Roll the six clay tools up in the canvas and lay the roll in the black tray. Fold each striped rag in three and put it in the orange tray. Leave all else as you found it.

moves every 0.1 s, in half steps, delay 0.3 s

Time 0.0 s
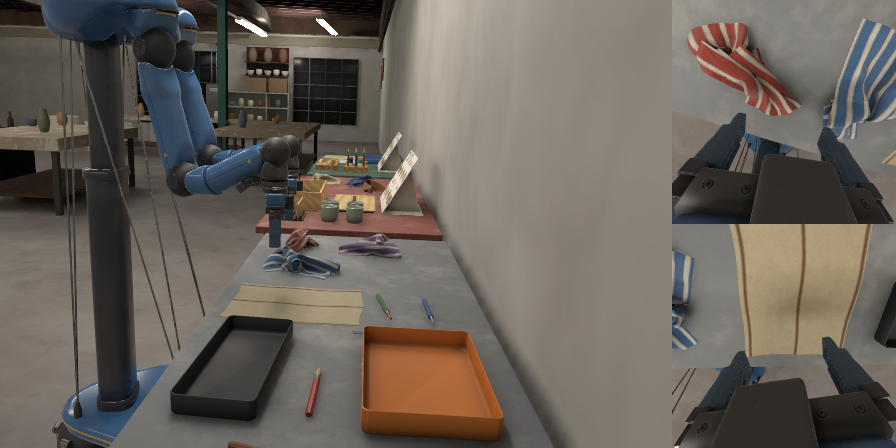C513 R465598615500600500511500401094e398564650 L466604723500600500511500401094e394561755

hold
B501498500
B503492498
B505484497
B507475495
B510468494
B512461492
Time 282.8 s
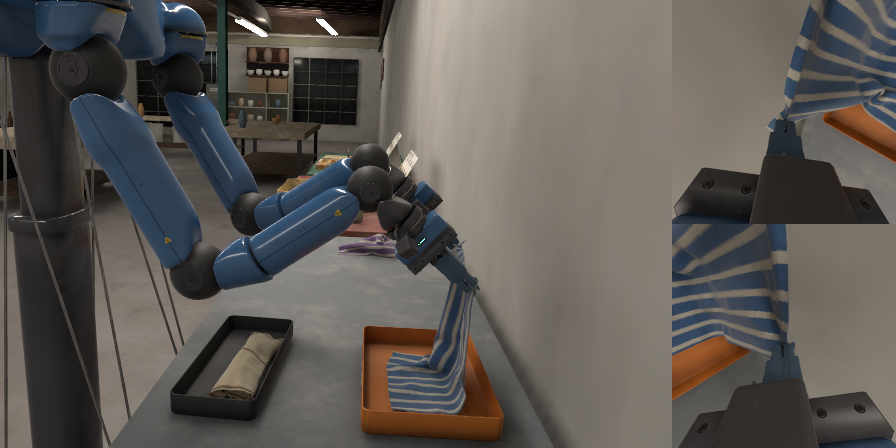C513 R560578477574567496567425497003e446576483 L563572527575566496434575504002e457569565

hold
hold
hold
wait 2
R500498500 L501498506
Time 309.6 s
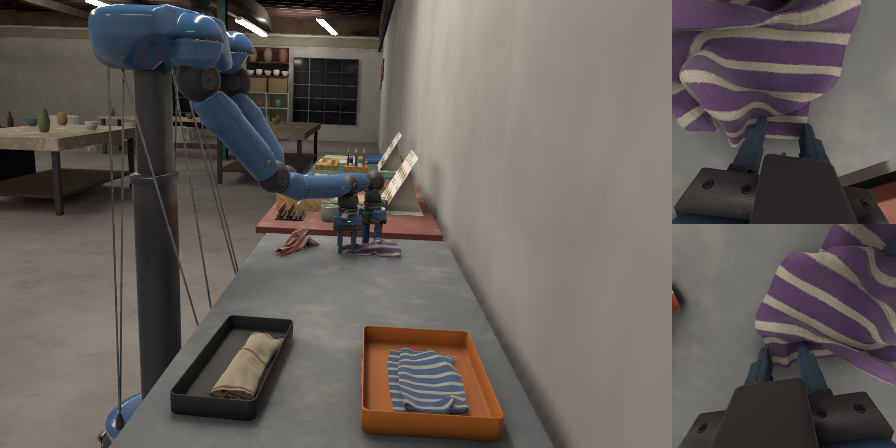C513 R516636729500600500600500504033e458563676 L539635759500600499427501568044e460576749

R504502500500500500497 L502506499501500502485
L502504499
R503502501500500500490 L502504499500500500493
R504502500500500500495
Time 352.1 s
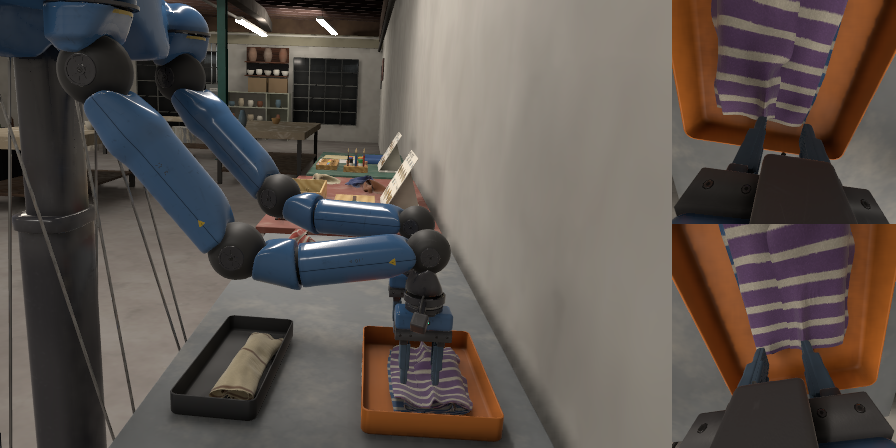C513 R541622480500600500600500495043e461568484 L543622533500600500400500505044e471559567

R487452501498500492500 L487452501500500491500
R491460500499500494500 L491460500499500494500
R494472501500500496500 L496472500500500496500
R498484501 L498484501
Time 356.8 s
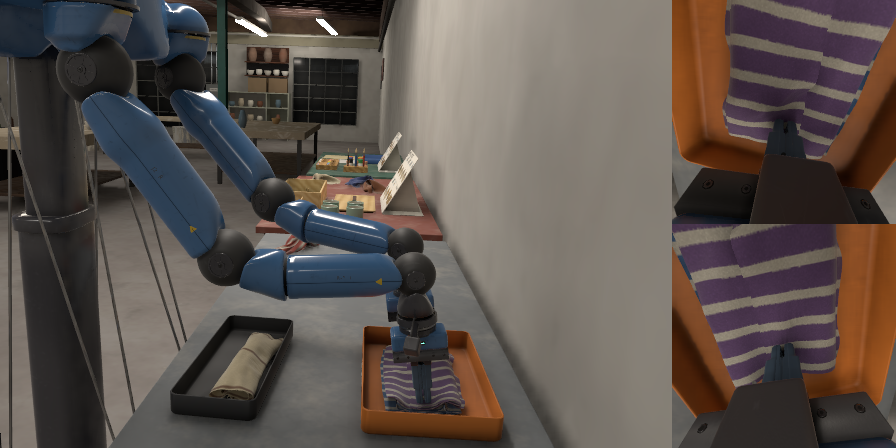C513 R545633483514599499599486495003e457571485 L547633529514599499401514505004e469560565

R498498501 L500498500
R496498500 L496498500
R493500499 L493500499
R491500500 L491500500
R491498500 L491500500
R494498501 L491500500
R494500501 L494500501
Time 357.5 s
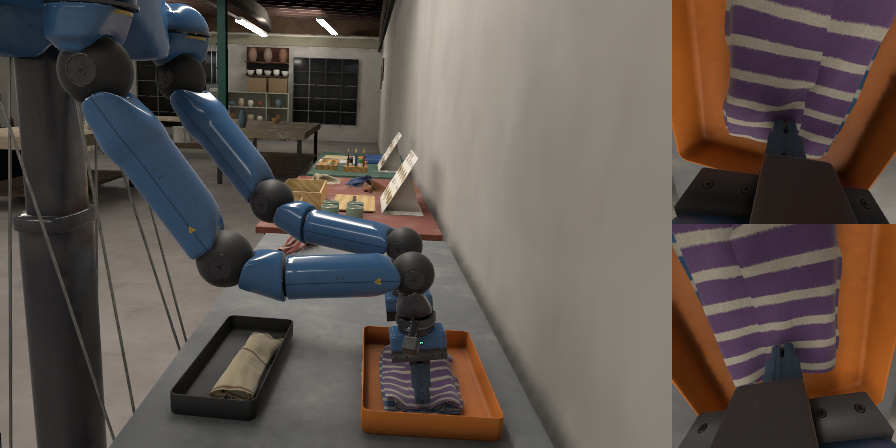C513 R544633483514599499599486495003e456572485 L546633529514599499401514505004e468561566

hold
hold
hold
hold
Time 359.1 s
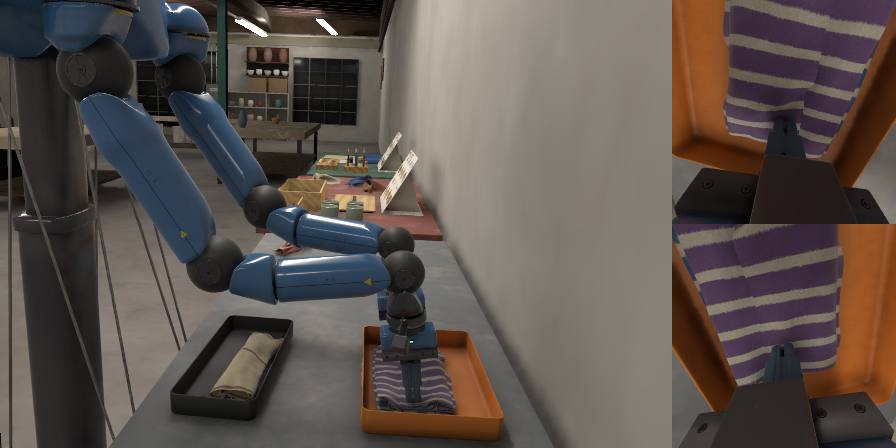C513 R540633483514599499599486495003e452574486 L542632529514599499401514505004e464565567

hold
hold
R502502499 L503502501
R504502500 L504502500
R509502500 L511502499
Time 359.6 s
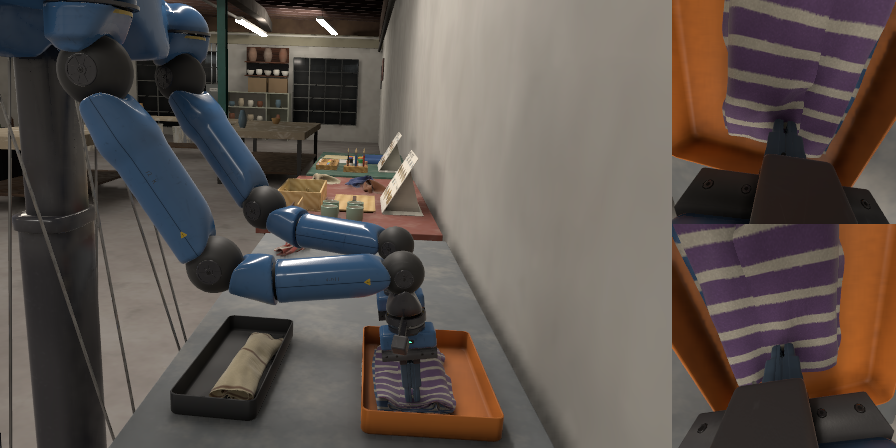C513 R540633483514599499599486495003e452574486 L542633529514599499401514505004e463565567

R516500500 L516502500
R521500500 L521500500
R522500499 L522502499
R521500497 L522500499
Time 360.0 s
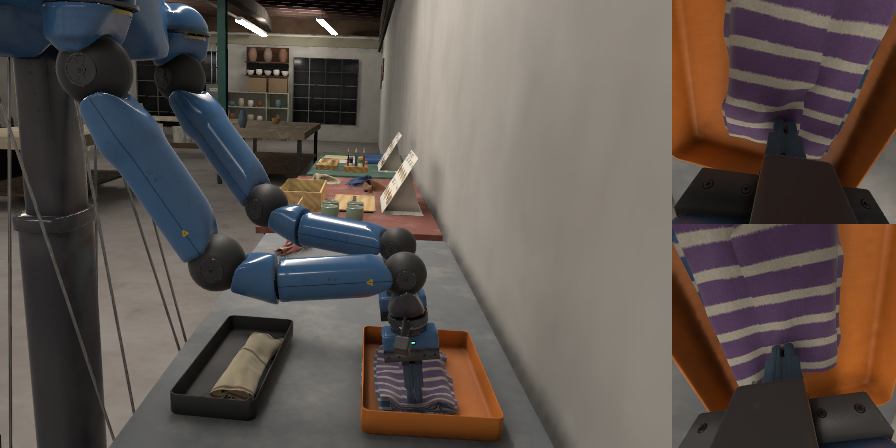C513 R541633483514599499599486495003e453573485 L544633529514599499401514505004e465564566

R520500498 L518500499
R512500500 L511500499
R507498501 L506498499
R502492499 L503492501
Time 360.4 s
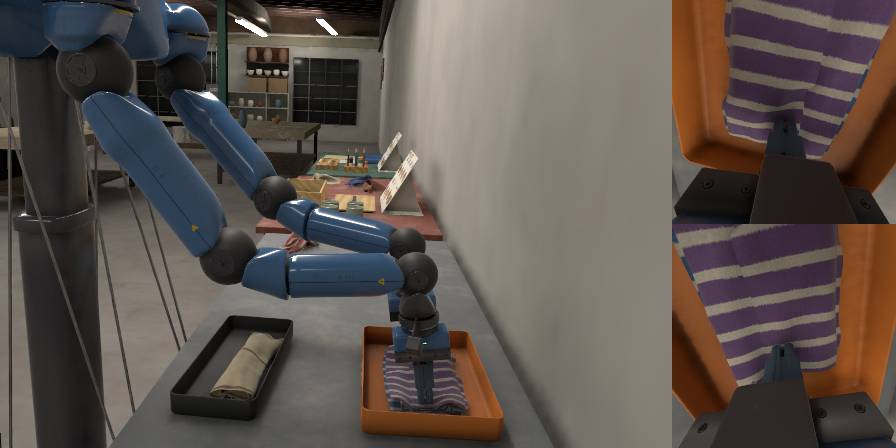C513 R546633483514599499599486495003e458570485 L548633529514599499401514505004e470559565

R500484500500500500516 L500484500500500500516
R491480500501500502500 L491482500501500502500
R480482502500500504535 L482482501502500504535
R473490501 L473488501500500504500
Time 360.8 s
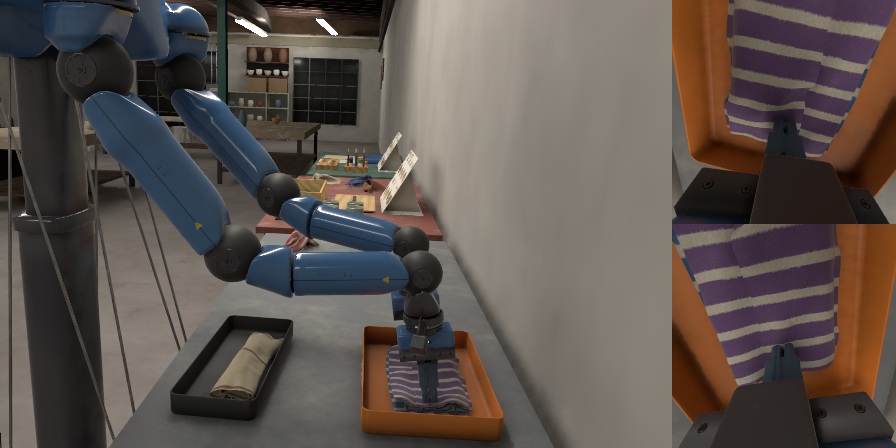C513 R548632483514599499599486495003e460569485 L550632529514599499401514505004e471557564

R471496502500500504500 L471496502500500504500
R478504501 L476506502500500504500
R487512501499500503500 L487512501
R493518499 L494516501501500502500
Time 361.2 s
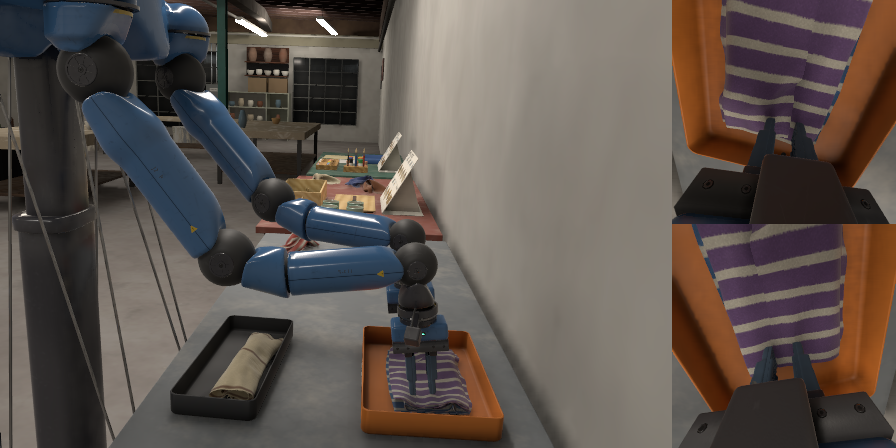C513 R543629483511599499599488495031e457571485 L545629529511599499401511505031e468560565

R496518502501500502500 L497518499
R498514501 L500514500
R500508500 L500508500
R500504500 L500504500
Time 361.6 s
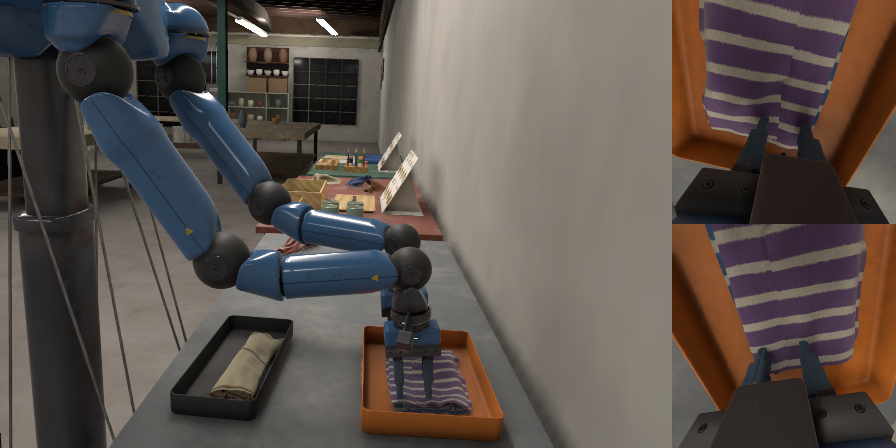C513 R540632483509600499599491495038e455572486 L543632529509600500401509505039e466562566

hold
hold
hold
hold
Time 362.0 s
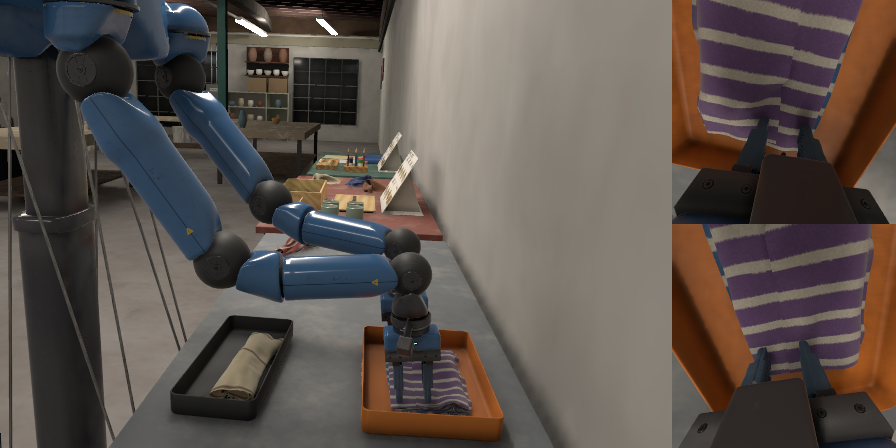C513 R540633483509600499599491495038e455572485 L543633529509600500401509505039e467562565

hold
hold
L501502502
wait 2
L498500501
hold
L500502500499500498500
R498500501501500502495 L500502500500500496494
R497500499500500500500 L496500500500500496500
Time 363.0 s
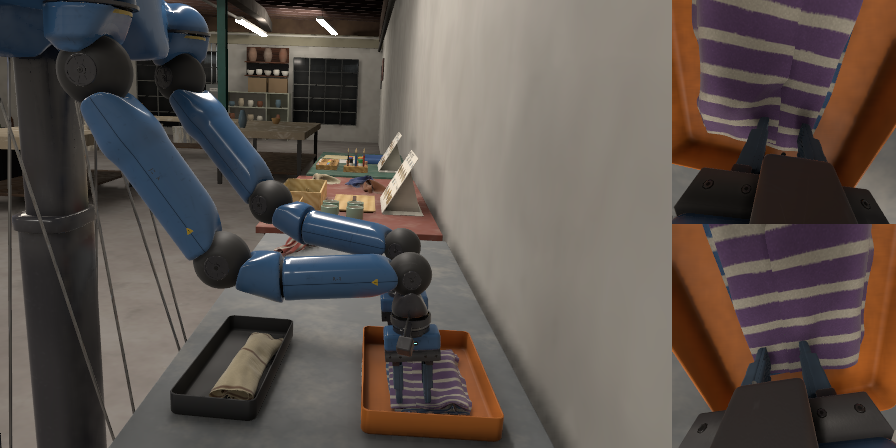C513 R540633483509600499599491495038e455572485 L543634529509600500401509505039e467562566

R496502500499500498490 L496502500500500496490
R496502500499500498490 L496502500499500498490
R496500500499500498497 L496500500499500498496
R496500500501500497500 L496502500500500496500
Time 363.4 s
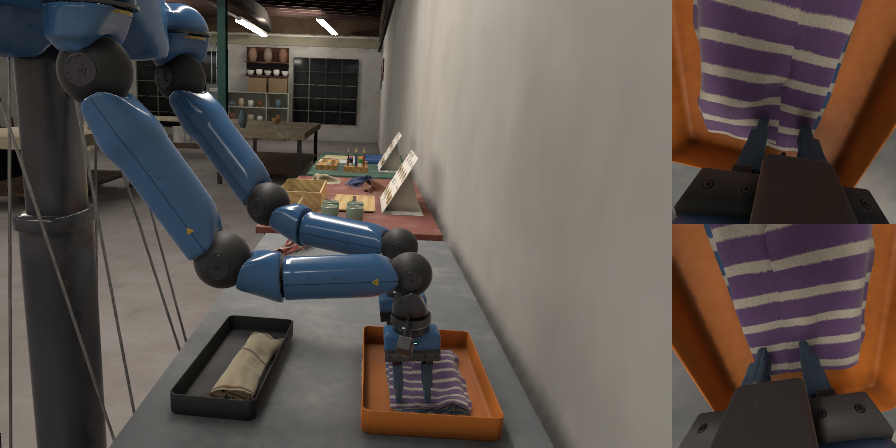C513 R540633483509600500599491495038e455572485 L542633529512599499401512505039e465563566

R496500500
hold
L497502499
hold
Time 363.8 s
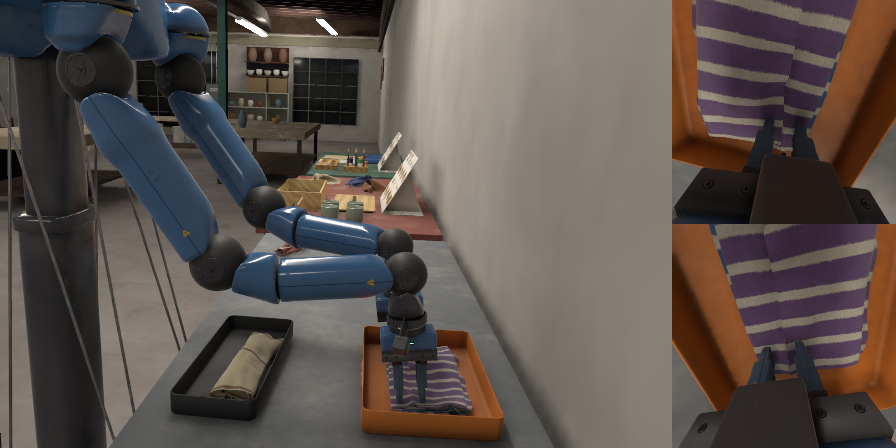C513 R539633483511599499599489495028e453573486 L542634530514599499401514505026e463566567

hold
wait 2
R500500500500500496500
R500500500498500492494 L498502501500500500495
R497500499499500494500 L496500500501500497500
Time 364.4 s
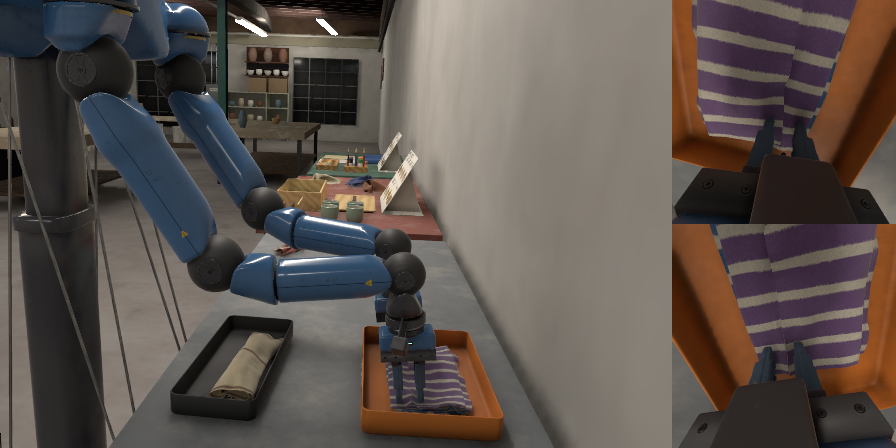C513 R539633483511599499599489495026e452574486 L541634529515599499401515505026e462566567

R496500500500500496500 L496500500500500496490
R496500500500500496490 L496502500500500496490
R496500500500500496500 L496502500499500494500
R496500500501500493500 L496500500499500494497
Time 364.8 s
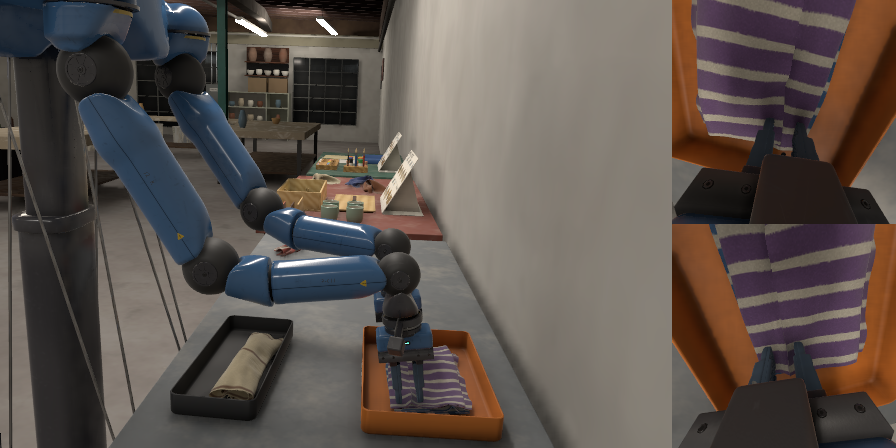C513 R539633483515599499599485495025e450575486 L541634530515599499401515505026e462567567

R496500500501500493500 L496500500499500494492
L498502501500500496492
L500502500500500500492
L500502500500500500510
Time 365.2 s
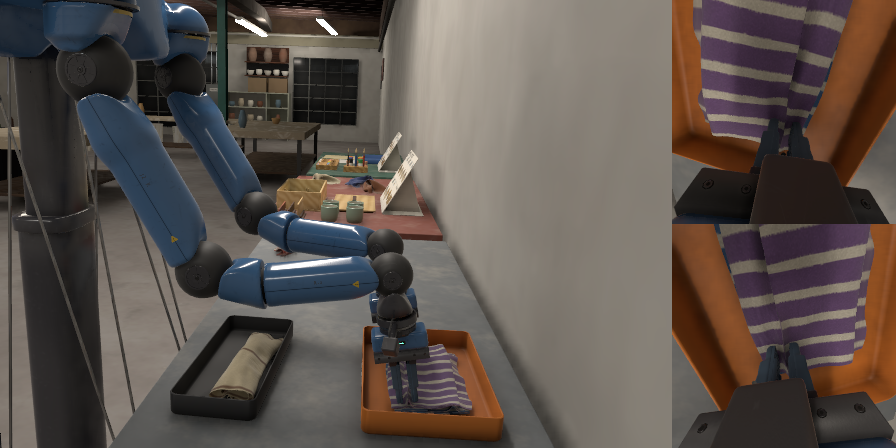C513 R538633483519598499598481495015e447577486 L540633530520598499402520505016e458569568

L500502500500500500508
hold
hold
hold
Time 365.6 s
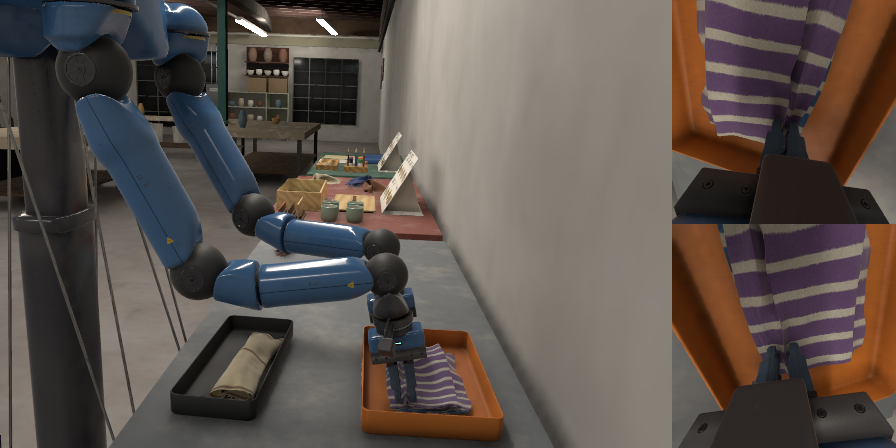C513 R537633483521598499598479495015e445578486 L540633530521598499402522505008e457570569

hold
hold
hold
hold
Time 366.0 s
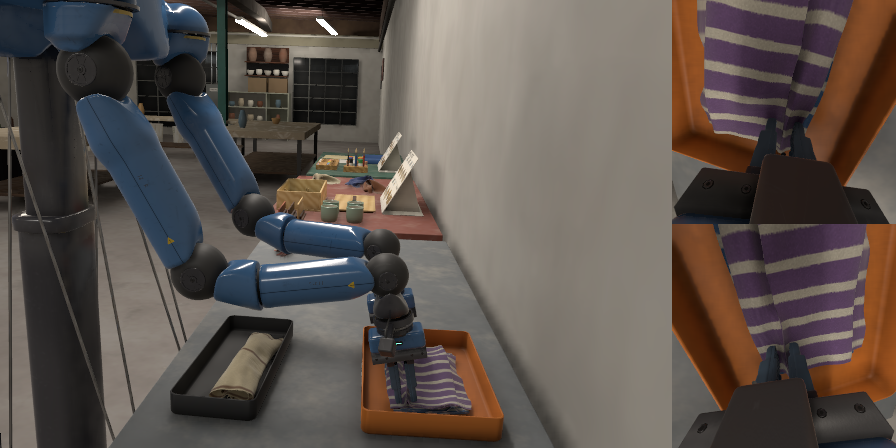C513 R537633483520598499598480495015e445578486 L539633530521598499402521505016e457570569

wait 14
R504502500499500507505 L503502501500500504500
R506502499501500513510 L504502500500500509507
R507502501501500513500 L506502499500500509500
R507502501500500509514 L505502502501500506511
R504500500500500504500 L504500500500500504500
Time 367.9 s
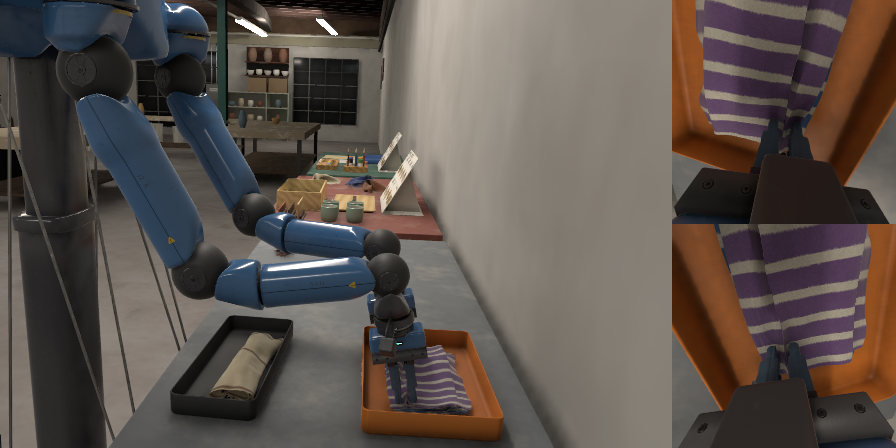C513 R537633483518598499598482495015e447577486 L540634530520598499402520505016e458569569

R502500499500500504506 L502502499500500504504
R504502500 L503502501500500504500
R507502501501500502500 L504502500
hold
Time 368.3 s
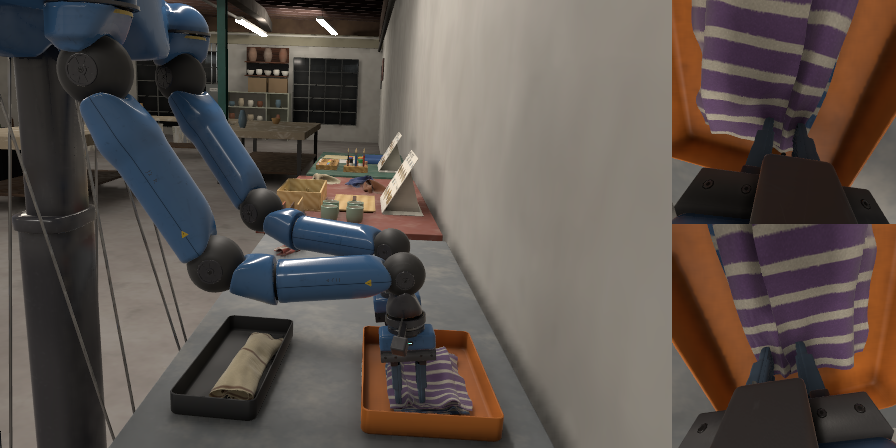C513 R539633483511599499599489495030e452574486 L541634529515599499401515505027e462566567

hold
hold
R497490499 L500492500501500502503
R497480499 L498480501499500503505
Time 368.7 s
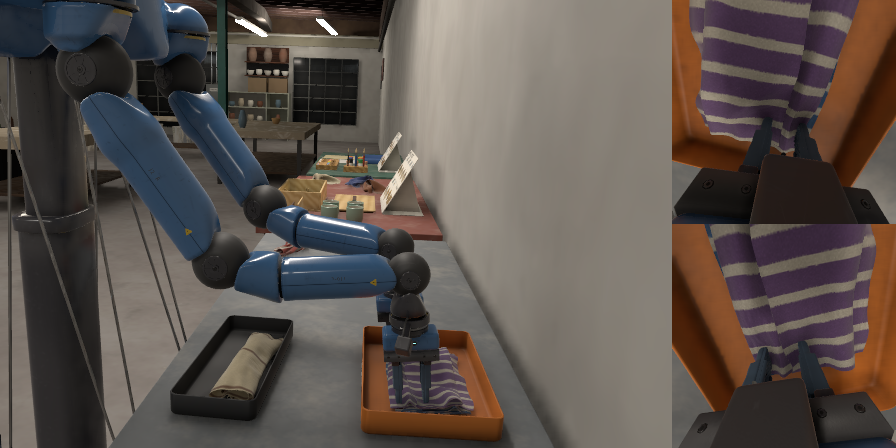C513 R540634483509600499599491495036e455572485 L542634529513599499401513505031e464565567

R496468500 L497466499499500503500
R492458502500500500503 L494458501500500504507
R489450501 L491450500
R487446501501500502505 L488446500501500502503
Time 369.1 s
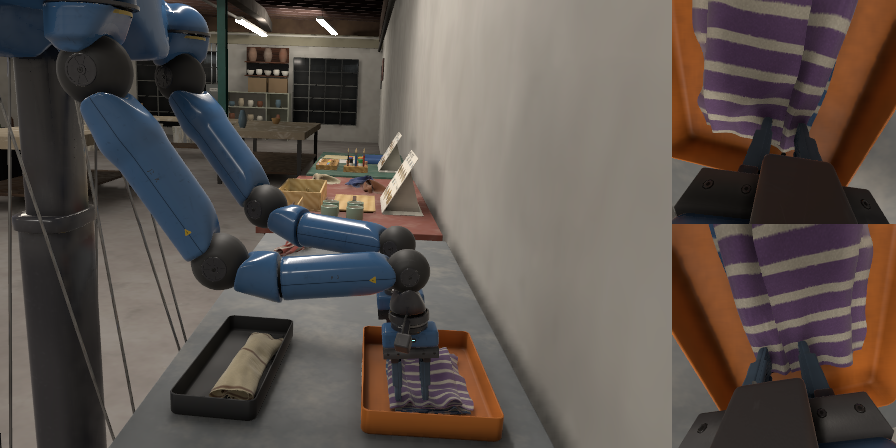C513 R540631483509600499599491495036e454573485 L541632529511599499401511505031e464565567

R485446502 L487444501
R485446502 L485446502
R487452501 L485454502
R488460500498500501503 L488462500
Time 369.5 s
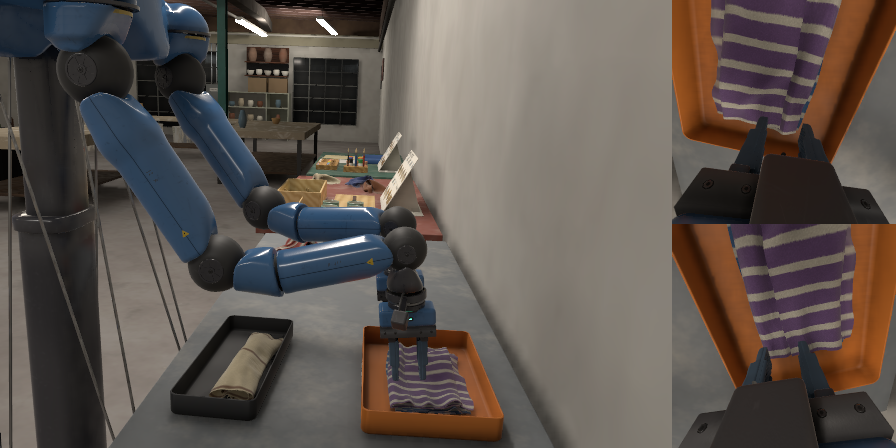C513 R537621483509600500599491495041e453574485 L540621530509600499401509505041e463565567

R491472500 L491470500
R494480501 L494478501500500500503
hold
R500496500 L500498500
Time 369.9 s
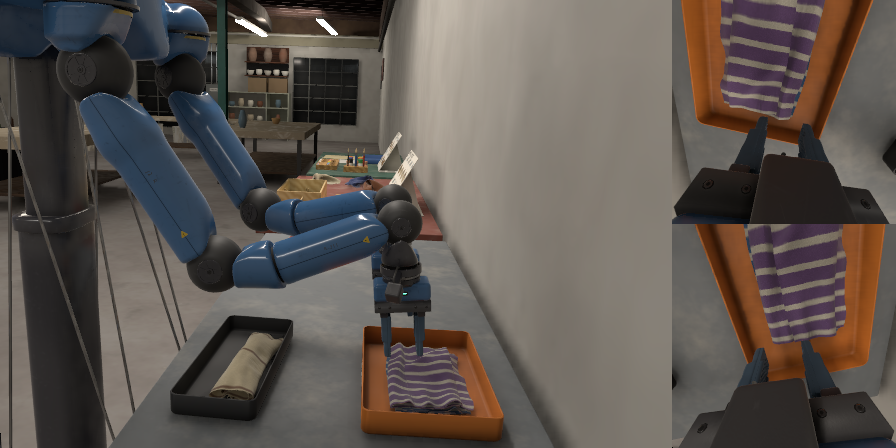C513 R534610483509600499599491495044e452574486 L537611530509600499401509505041e462566567

hold
L500498500
hold
hold
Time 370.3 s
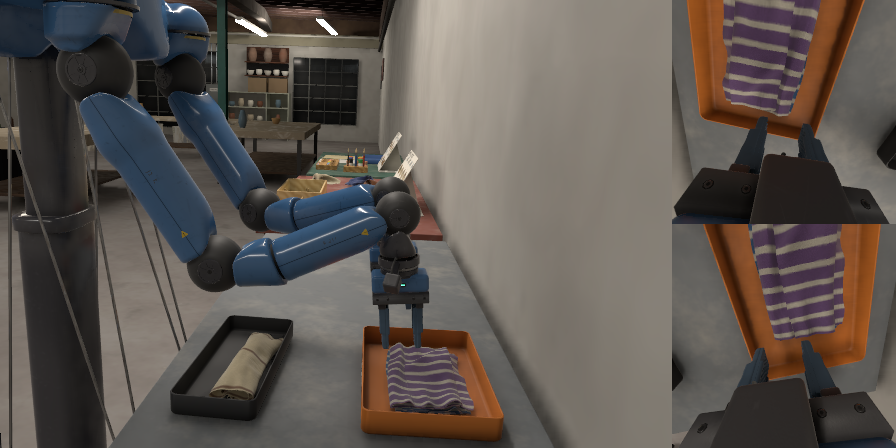C513 R534608483509600499599491495044e452574486 L536608530509600499401509505041e462567567

hold
R498496501 L500496500
R498482501e497484499 L500484500e502482499
R500466500e497466499 L500466500e500464500
R500454500e500456500 L498452501e502456499
R497450499e502458499 L498448501e502456499
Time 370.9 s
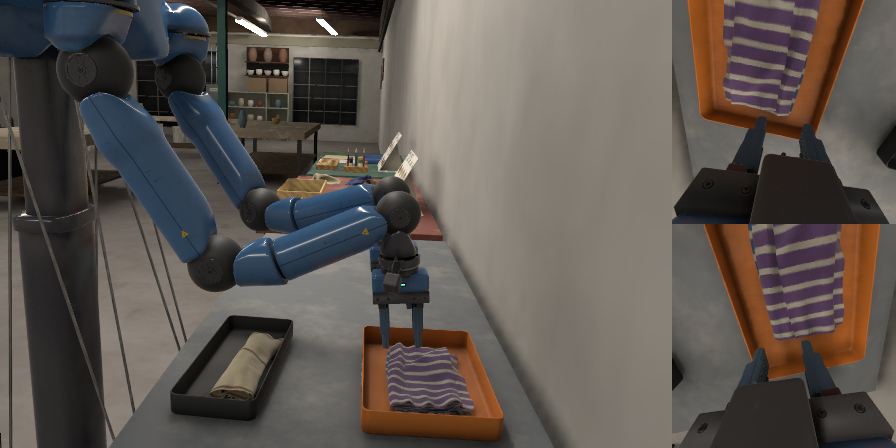C513 R534607483509600499599491495044e453574486 L536607530509600499401509505044e462566567

R500450500e502458499 L500450500e502456499
R500456500e500458500 L500458500e502458499
R500466500e497462499 L500468500e500460500
R500482500e496472500 L498484501e498470501
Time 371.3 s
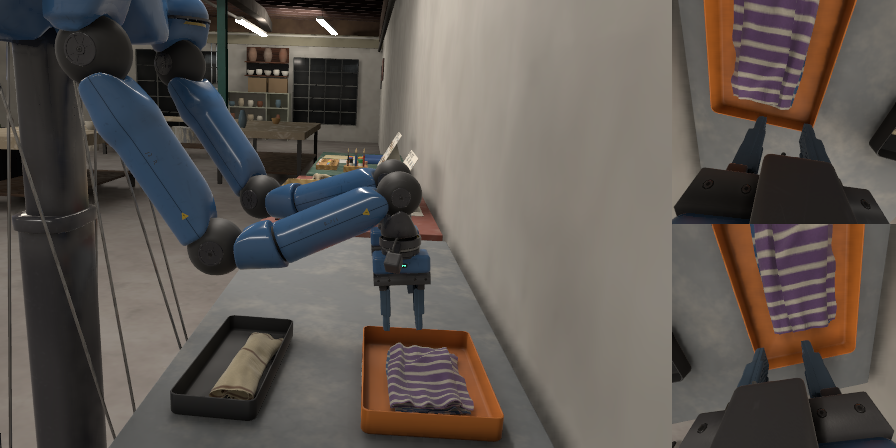C513 R533598483509600499599491495044e453565486 L536598530509600499401509505044e462558567

hold
hold
L500498500
hold
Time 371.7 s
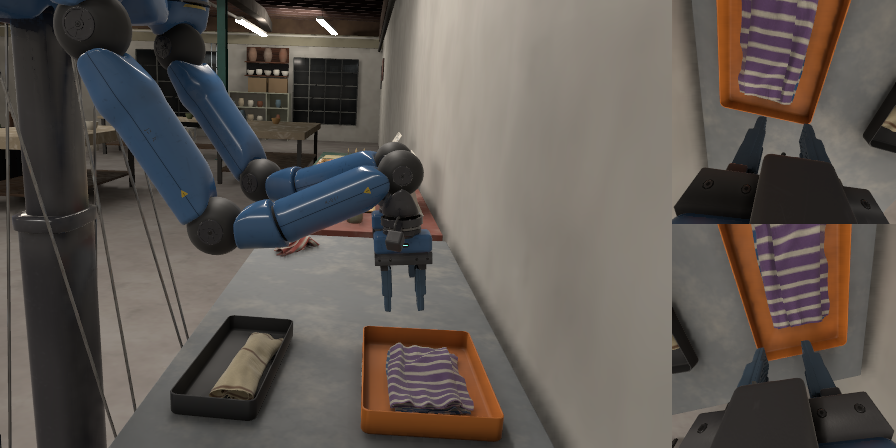C513 R534590483509600499599491495044e452557486 L536591530509600500401509505044e462549567

hold
B500502500
B499506500
B498512500
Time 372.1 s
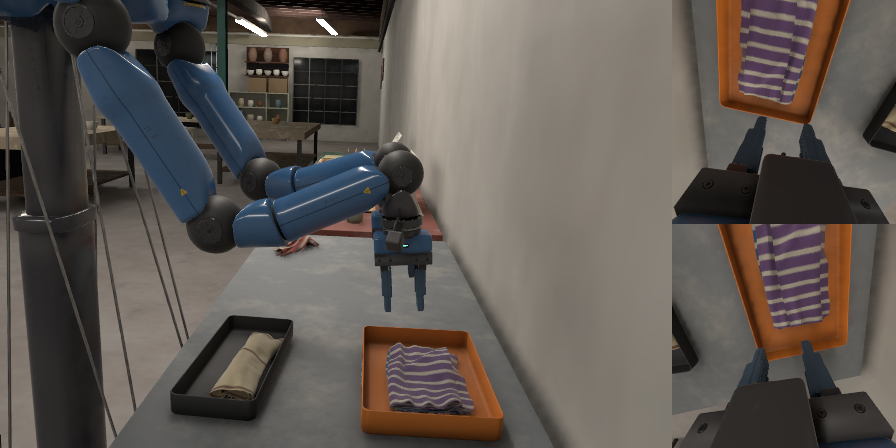C513 R534591483508600499599491495044e452557486 L536591530509600499401509505044e462550567

B497517500
B496523500
R498498505 B495528500
B494533500
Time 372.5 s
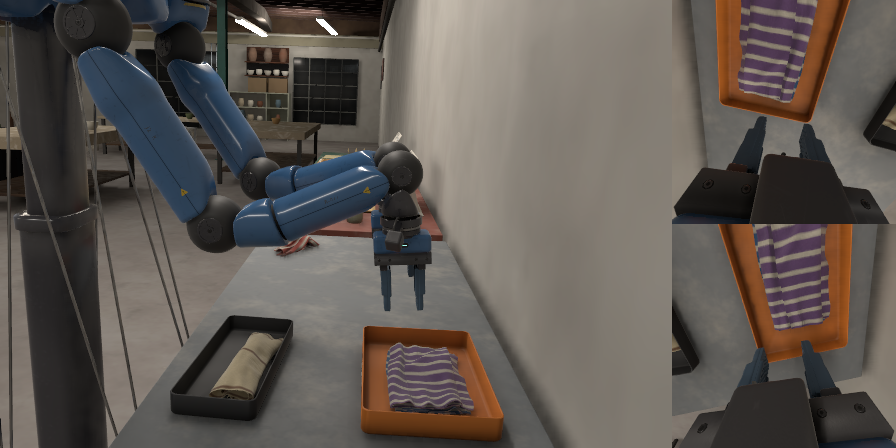C513 R533591485508600500599492495044e452557488 L536591532509600500401509505044e461549570

B493537500
B492541500
B492545500
B491549500
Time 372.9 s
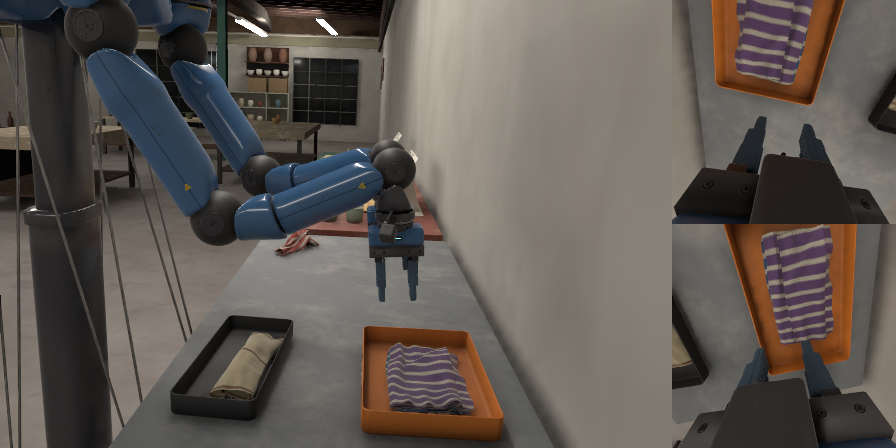C513 R532591498508600499599491495044e451557500 L534591544509600500401509505044e460549582

B491552500
B490554501
B490556501
B490558500
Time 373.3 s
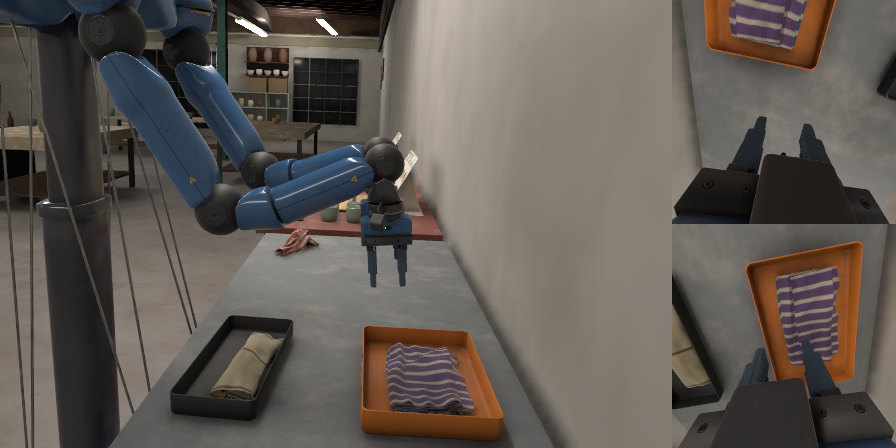C513 R529591518509600499599491495044e448557521 L532591564509600500401509505044e457549602

B490560500
B489561500
B489561500
B489560500
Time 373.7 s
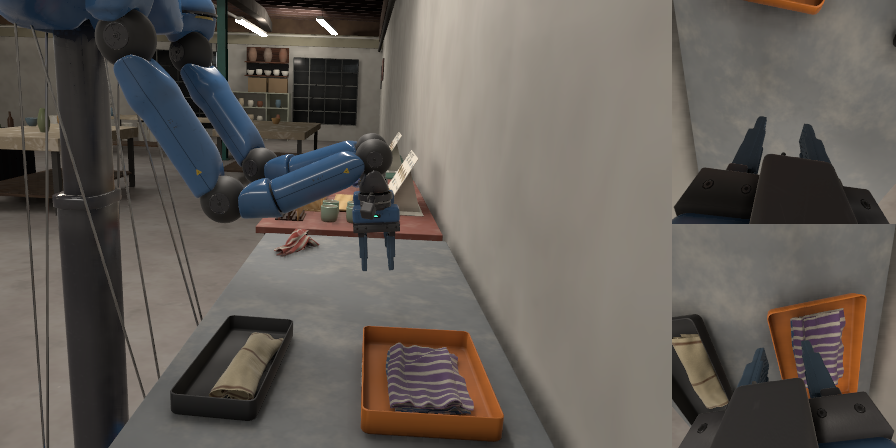C513 R526591544509600499599491495044e445557546 L528591590509600499401509505044e454549627

B489559500
B489558500
B490557500
B491555501
